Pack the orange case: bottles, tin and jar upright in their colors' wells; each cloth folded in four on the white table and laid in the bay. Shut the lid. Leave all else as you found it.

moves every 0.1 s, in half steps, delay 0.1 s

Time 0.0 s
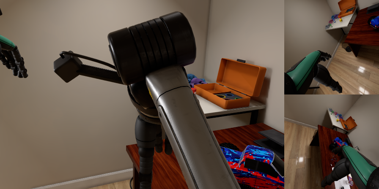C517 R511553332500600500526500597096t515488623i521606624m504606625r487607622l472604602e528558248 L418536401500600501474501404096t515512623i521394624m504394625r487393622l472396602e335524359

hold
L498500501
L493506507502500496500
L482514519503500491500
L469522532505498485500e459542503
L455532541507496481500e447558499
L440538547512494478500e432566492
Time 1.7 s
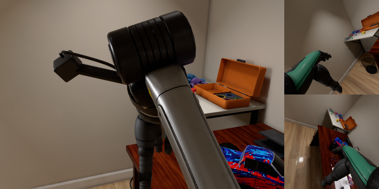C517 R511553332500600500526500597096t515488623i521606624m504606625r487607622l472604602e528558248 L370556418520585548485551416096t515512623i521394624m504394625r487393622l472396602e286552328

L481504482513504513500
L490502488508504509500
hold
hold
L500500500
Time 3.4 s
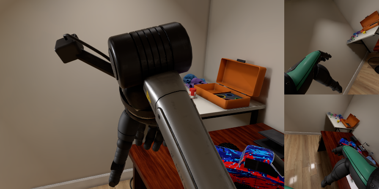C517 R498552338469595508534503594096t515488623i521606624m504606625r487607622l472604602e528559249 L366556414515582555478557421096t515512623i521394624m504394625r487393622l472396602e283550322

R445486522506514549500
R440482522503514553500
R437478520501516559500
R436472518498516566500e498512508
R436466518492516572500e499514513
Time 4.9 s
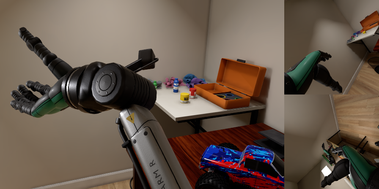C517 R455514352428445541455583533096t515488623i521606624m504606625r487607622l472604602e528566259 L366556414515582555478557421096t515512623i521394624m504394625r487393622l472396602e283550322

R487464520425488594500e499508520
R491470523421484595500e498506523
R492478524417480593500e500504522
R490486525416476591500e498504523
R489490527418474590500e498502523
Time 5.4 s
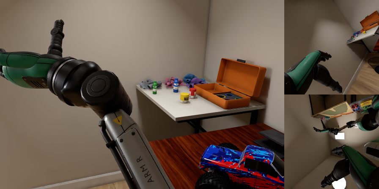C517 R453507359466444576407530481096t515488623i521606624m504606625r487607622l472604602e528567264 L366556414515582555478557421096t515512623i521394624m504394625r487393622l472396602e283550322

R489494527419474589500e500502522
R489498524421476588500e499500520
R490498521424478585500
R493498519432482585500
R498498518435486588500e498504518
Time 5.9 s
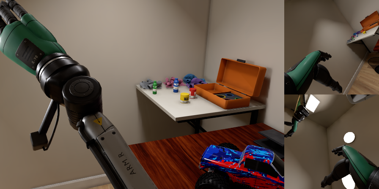C517 R451507367474493596433429477096t515488623i521606624m504606625r487607622l472604602e528566270 L366556414515582555478557421096t515512623i521394624m504394625r487393622l472396602e283550322

R502496525439488593500e498504525
R501498535441488596500e492504543
R495508547440488594500e488506558
R478522555437488587500e482504574
R461534557436488578500e475496583
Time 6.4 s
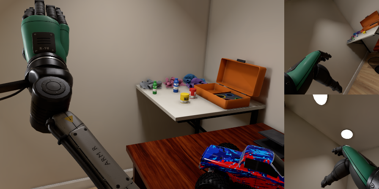C517 R449509376457518589503403522096t515488623i521606624m504606625r487607622l472604602e526567279 L366556414515582555478557421096t515512623i521394624m504394625r487393622l472396602e283550322

R443548552436490566500e471488584
R431556540435494554500e469478580
R424564526436498542500e466470575
R425568513439502531500e466466568
R430568503443504523500e466462561
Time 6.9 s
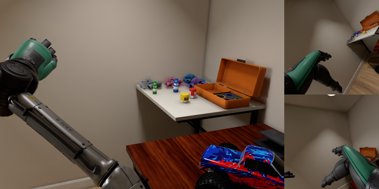C517 R429527386436541565545451575096t515488623i521606624m504606625r487607622l472604602e517561304 L366556414515582555478557421096t515512623i521394624m504394625r487393622l472396602e283550322

R436568494448508515500e466462554
R446566487452510507500e464460547
R455560482458512501500e467460541
R465556480462514496500e471462536
R474548479470514494500e469464530
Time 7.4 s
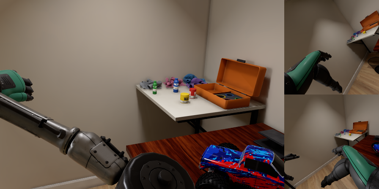C517 R416544382438560550554486583096t515488623i521606624m504606625r487607622l472604602e509553314 L366556414515582555478557421096t515512623i521394624m504394625r487393622l472396602e283550322

R481542479474512493500e470470524
R487534480478512493500e479474519
R491530482483510492500e479476516
R496522486487508492500e483480511
R498514489491506494500e488486508
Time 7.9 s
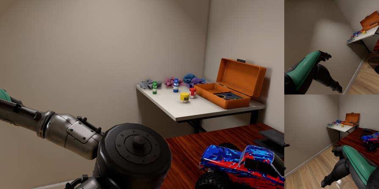C517 R413555377449575543563499578096t515488623i521606624m504606625r487607622l472604602e502545321 L366556414515582555478557421096t515512623i521394624m504394625r487393622l472396602e283550322

R498508494495504496500e492490505
R501504497496502498500
hold
R500498500
hold
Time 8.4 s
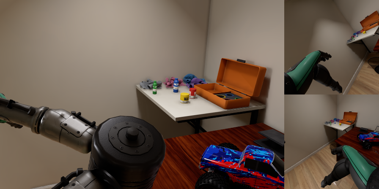C517 R413556376451577541565500576096t515488623i521606624m504606625r487607622l472604602e501543321 L366556414515582555478557421096t515512623i521394624m504394625r487393622l472396602e283550322

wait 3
Re502500499 Le502514503
hold
Le502524503
L502498499e504530507
Le509540511
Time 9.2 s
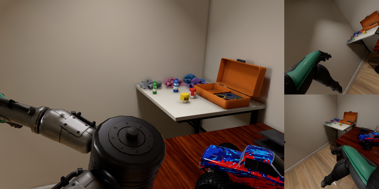C517 R413556376451577541564500576096t515488623i521606624m504606625r487607622l472604602e501543321 L366556414515582555478557421096t515512623i521394624m504394625r487393622l472396602e284555323

Le513552513
Le520566516
L500502500e529578519
Le538584521
L500502500e548586521
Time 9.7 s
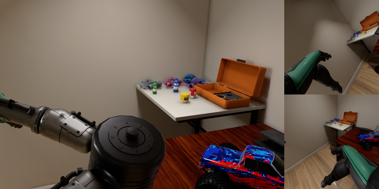C517 R413557376451577541565500576096t515488623i521606624m504606625r487607622l472604602e501543321 L366556414515582555478558421096t515512623i521394624m504394625r487393622l472396602e288568326

L499502498498500501500e556582520
Le564578520
Le570572519
L502502499e577568519
L503500501500500500500e582562516
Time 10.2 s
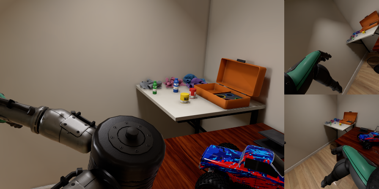C517 R413556376451577541565500576096t515488623i521606624m504606625r487607622l472604602e501543321 L366556414515582555479557421096t515512623i521394624m504394625r487393622l472396602e304590332

L503502501e586554515
Le590546513
L502502499e593540511
Le595530510
L502502499498502501500e585520506
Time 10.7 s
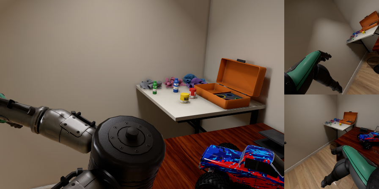C517 R413556376451577541565500576096t515488623i521606624m504606625r487607622l472604602e501543321 L366556415515582556479558421096t515512623i521394624m504394625r487393622l472396602e333606336

Le550508503
hold
L499498498
hold
hold
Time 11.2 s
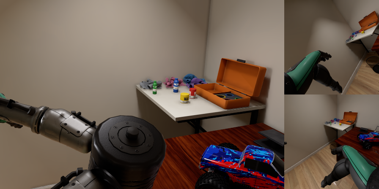C517 R413556376451577541564500576096t515488623i521606624m504606625r487607622l472604602e501543321 L366557414515582555478557421096t515512623i521394624m504394625r487393622l472396602e339607336

hold
B502502499
B504504497
B506506496
B508509495
B510511494
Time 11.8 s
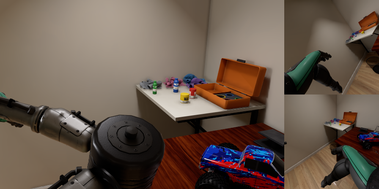C517 R413556377451577542565500576096t515488623i521606624m504606625r487607622l472604602e500543322 L366556416515582555478557421096t515512623i521394624m504394625r487393622l472396602e338607339

B512513492
B515515491
B517517489
L499502503 B519519488
B520521487
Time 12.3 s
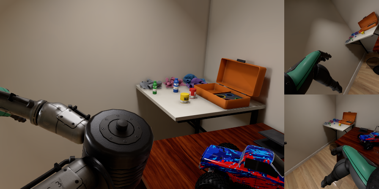C517 R411556386453577543567500574096t515488623i521606624m504606625r487607622l472604602e497543328 L365556426517582555475557422096t515512623i521394624m504394625r487393622l472396602e335607349

B522523486
B524525485
B526527483
B528529482
B530531481
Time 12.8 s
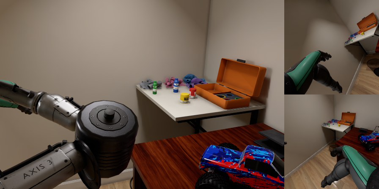C517 R409556400455577546571500570096t515488623i521606624m504606625r487607622l472604602e491543338 L365556443520582554471557423096t515512623i521394624m504394625r487393622l472396602e331607368

B531532481
B533534479
B534535478
B536536477
B537538477
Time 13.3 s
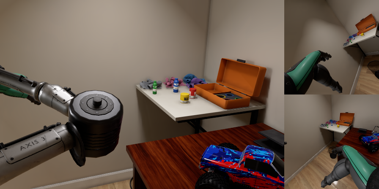C517 R407556421459577549576500564096t515488623i521606624m504606625r487607622l472604602e484543352 L367556467524582552465557426096t515512623i521394624m504394625r487393622l472396602e327607394

B539539476
B540540475
B541541474
B541543474
B542543473
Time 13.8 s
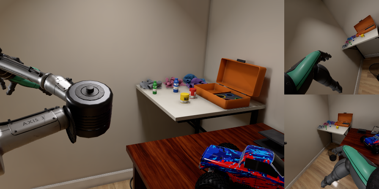C517 R407556446463577553582500557096t515488623i521606624m504606625r487607622l472604602e478543370 L371556495529582549459557429096t515512623i521394624m504394625r487393622l472396602e325607427

B544544473
R500500500 B545545472
B545545472
B545545471
B545546471
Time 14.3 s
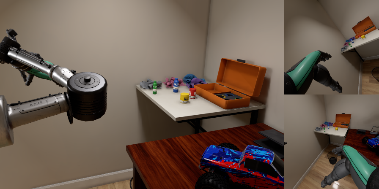C517 R410557477470577556588500547096t515488623i521606624m504606625r487607622l472604602e471543396 L380557530534582546451557434096t515512623i521394624m504394625r487393622l472396602e327607471

B546547471
B546547472
B546547471
B546546471
B546546471
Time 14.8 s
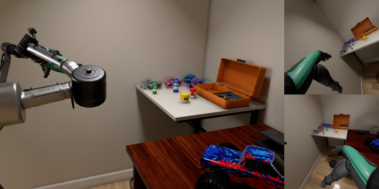C517 R415557503475577559592500539096t515488623i521606624m504606625r487607622l472604602e468543414 L390557558539582542445557439096t515512623i521394624m504394625r487393622l472396602e331607501

B546546471
B546546471
B545545472
B544545473
B544544473
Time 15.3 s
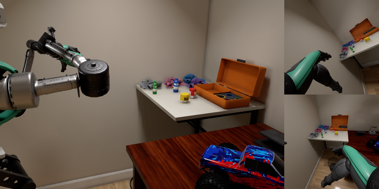C517 R425557533482577562596500527096t515488623i521606624m504606625r487607622l472604602e468543441 L407557591543582537438557446096t515512623i521394624m504394625r487393622l472396602e342607545

B543544473
B542543473
B541542474
B540540475
B539539475
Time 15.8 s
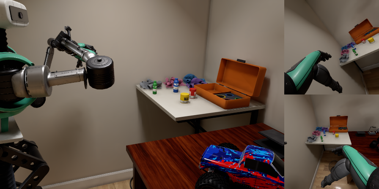C517 R436557558489577563598500518096t515488623i521606624m504606625r487607622l472604602e469543462 L424557618547582533433557453096t515512623i521394624m504394625r487393622l472396602e355607577

B538538476
B537538477
B535536478
B533534479
B532533480
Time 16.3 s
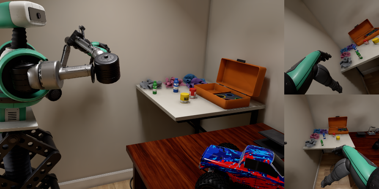C517 R448557579494577564600500509096t515488623i521606624m504606625r487607622l472604602e472543479 L441557639549582528429557459096t515512623i521394624m504394625r487393622l472396602e368607604

B530531481
B529529481
B527528483
B525526484
B523524485
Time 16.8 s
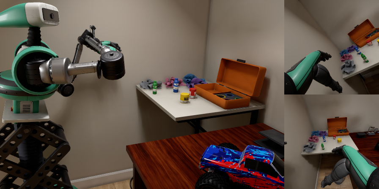C517 R458557594498577564600500502096t515488623i521606624m504606625r487607622l472604602e476543493 L456557655551582525426557464096t515512623i521394624m504394625r487393622l472396602e381607625

B521522486
B519520488
B517518489
B516516490
B514514492
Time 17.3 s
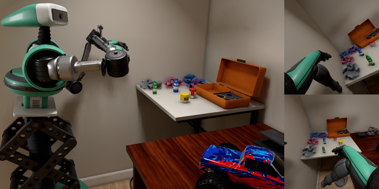C517 R465557603501577564600500498096t515488623i521606624m504606625r487607622l472604602e478543500 L466557664552582523425557467096t515512623i521394624m504394625r487393622l472396602e388607636

B511512493
B509510494
B507507495
B505505497
hold
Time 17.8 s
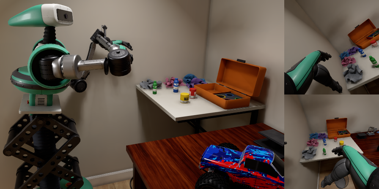C517 R470557609503577564600500495096t515488623i521606624m504606625r487607622l472604602e480543506 L472557670553582521424557469096t515512623i521394624m504394625r487393622l472396602e394607644

hold
hold
hold
hold
hold
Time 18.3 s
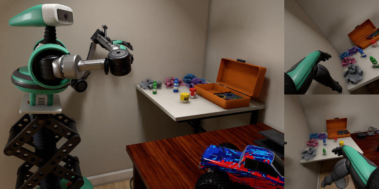C517 R470556609503577564600500495096t515488623i521606624m504606625r487607622l472604602e480543506 L472556669553582521424557469096t515512623i521394624m504394625r487393622l472396602e394607644

B502500500
B509499500
B518498499
B525498498
B528498498
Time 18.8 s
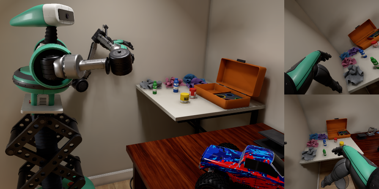C517 R474556610504577564600500495096t515488623i521606624m504606625r487607622l472604602e486543507 L476556671553582521424558470096t515512623i521394624m504394625r487393622l472396602e400607646

B525498499
B516498500
hold
B500500500
B500500499
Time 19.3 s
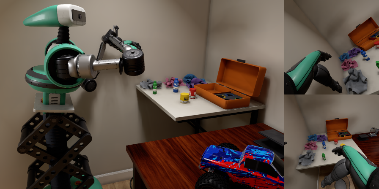C517 R484557613503577564600500495096t515488623i521606624m504606625r487607622l472604602e493543509 L487557673553582521424557470096t515512623i521394624m504394625r487393622l472396602e408607648

B502500500
B504500500
B505500500
B506499499
B506499500
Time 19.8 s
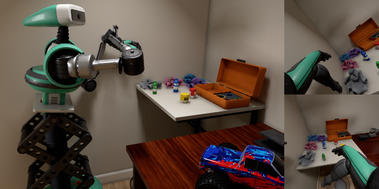C517 R485557613503577564600500494096t515488623i521606624m504606625r487607622l472604602e494543510 L488557674553582521424557470096t515512623i521394624m504394625r487393622l472396602e409607648

B507500500
B507500500
B508499499
B509499499
B509499499
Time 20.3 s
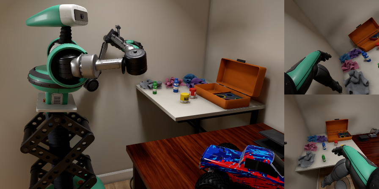C517 R489557614504577564600500494096t515488623i521606624m504606625r487607622l472604602e498543511 L491557675553582521424557470096t515512623i521394624m504394625r487393622l472396602e412607649

B510499500
B510499500
B510499500
B510499499
B511499499
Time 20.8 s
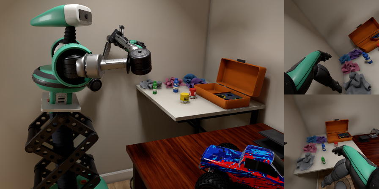C517 R494557615504577564600500494096t515488623i521606624m504606625r487607622l472604602e504543512 L497557676553582521424557470096t515512623i521394624m504394625r487393622l472396602e419607651

B511499499
B511499500
B511499500
B511499499
B510499499
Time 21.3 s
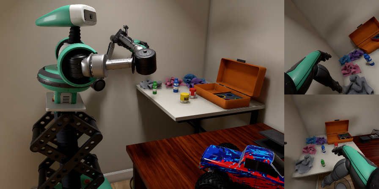C517 R500557617504577564600500494096t515488623i521606624m504606625r487607622l472604602e508543513 L502557677553582521424557470096t515512623i521394624m504394625r487393622l472396602e424607652

B510500500
B509500500
B509499499
B509499499
B508499500
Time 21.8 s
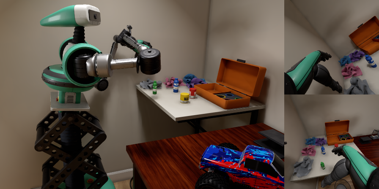C517 R505557618504577564600500494096t515488623i521606624m504606625r487607622l472604602e514543515 L508557679553582521423557470096t515512623i521394624m504394625r487393622l472396602e430607654

B507499500
B506499500
B505500499
B505500500
B504500500
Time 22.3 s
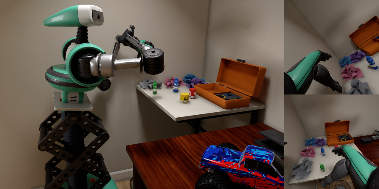C517 R509557619504577564600500494096t515488623i521606624m504606625r487607622l472604602e517543516 L512556679553582521423557471096t515512623i521394624m504394625r487393622l472396602e433607655

B503500500
hold
hold
hold
hold
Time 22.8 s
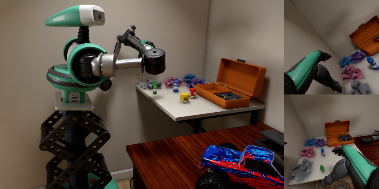C517 R510556619504577564600500494096t515488623i521606624m504606625r487607622l472604602e518543516 L513556680553582521423557470096t515512623i521394624m504394625r487393622l472396602e434607655

hold
hold
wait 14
B501500500
hold
hold
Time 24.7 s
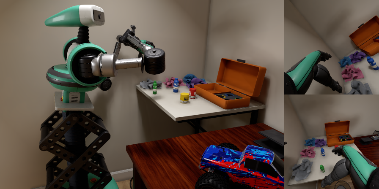C517 R510556619504577564600500494096t515488623i521606624m504606625r487607622l472604602e518543516 L513556680553582521423557470096t515512623i521394624m504394625r487393622l472396602e434607655

hold
hold
hold
hold
hold
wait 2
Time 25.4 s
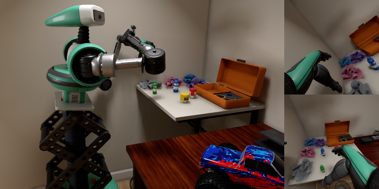C517 R510556619504577564600500494096t515488623i521606624m504606625r487607622l472604602e518543516 L513556680553582521423557470096t515512623i521394624m504394625r487393622l472396602e434607655

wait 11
Rr500499500
Ri501500500m501500500r500482501l500495503
Ri502500500r501452490l503467506
Ri502500500m502500500r502437461l507440489
Rr502456449l507442460
Rr501482459l502470454
Rr501498483l500494469
